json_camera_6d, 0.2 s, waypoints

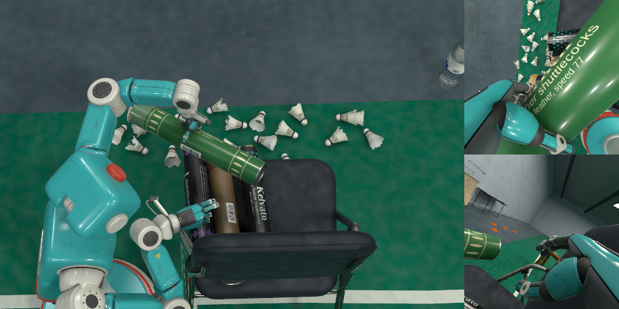R -62 123 1414, 48 -11 87, 80 -35 -48, 41, tips 10 5 82, 16 56 83, 5 56 83, -6 26 43, -14 26 40. L -110 -47 1605, -26 85 45, -38 34 -86, 63, tips 9 9 81, 14 -69 82, 3 -66 84, -8 -67 81, -19 -66 69. Camera 2087, 2 -47 -88
{"right": {"position": [-0.062, 0.123, 1.414], "rotation": [-0.355, -0.932, 0.077, 0.804, -0.346, -0.483], "gripper": 0.041, "thumb": [0.010, 0.005, 0.082], "index": [0.016, 0.056, 0.083], "middle": [0.005, 0.056, 0.083], "ring": [-0.006, 0.026, 0.043], "little": [-0.014, 0.026, 0.040]}, "left": {"position": [-0.110, -0.047, 1.605], "rotation": [0.887, 0.395, -0.238, -0.381, 0.337, -0.861], "gripper": 0.063, "thumb": [0.009, 0.009, 0.081], "index": [0.014, -0.069, 0.082], "middle": [0.003, -0.066, 0.084], "ring": [-0.008, -0.067, 0.081], "little": [-0.019, -0.066, 0.069]}}

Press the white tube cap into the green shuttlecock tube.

{"right": {"position": [-0.062, 0.123, 1.414], "rotation": [-0.355, -0.932, 0.077, 0.805, -0.346, -0.482], "gripper": 0.041, "thumb": [0.010, 0.005, 0.082], "index": [0.016, 0.056, 0.083], "middle": [0.005, 0.056, 0.083], "ring": [-0.006, 0.026, 0.043], "little": [-0.014, 0.026, 0.040]}, "left": {"position": [-0.113, -0.045, 1.609], "rotation": [0.818, 0.485, -0.309, -0.512, 0.370, -0.775], "gripper": 0.051, "thumb": [0.006, -0.013, 0.084], "index": [0.014, -0.063, 0.084], "middle": [0.003, -0.057, 0.084], "ring": [-0.008, -0.061, 0.082], "little": [-0.019, -0.064, 0.070]}}
